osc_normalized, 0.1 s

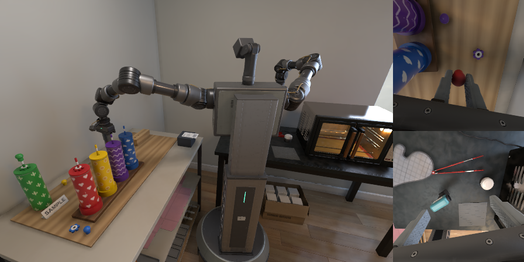R 564 -386 1114, 0 0 -100, 0 -100 0, 110. L -7 800 1007, 0 0 -100, 45 89 1, 23. Base. Camera -942 248 1532, 90 2 -43, 3 -100 0

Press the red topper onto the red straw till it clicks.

[0.000, 0.000, 0.000, 0.000, 0.000, 0.000, -1.00, -0.139, -0.008, 0.066, 0.000, 0.000, 0.000, 0.75, 0.000, 0.000, 0.000]
